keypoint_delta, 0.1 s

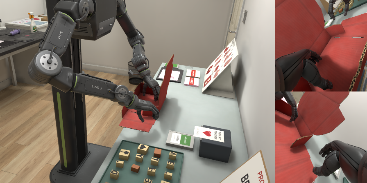R 76 578 920, 27 96 8, 92 -28 28, 40, tips 12 13 104, 18 66 106, 4 65 105, -11 67 102, -23 68 92. L 97 601 1174, 2 100 -2, -75 3 66, 70, tips 13 2 104, 17 -80 105, 3 -80 105, -10 -81 102, -23 -81 89. Base. Camera 1430, 2 44 90, 100 -5 0

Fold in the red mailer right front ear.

R496501498504500501510494507t500500500m500500500r500500500l500500500 L502522497491497509499503504t500500500i500500500m500500500r500500500l500500500 B500500500
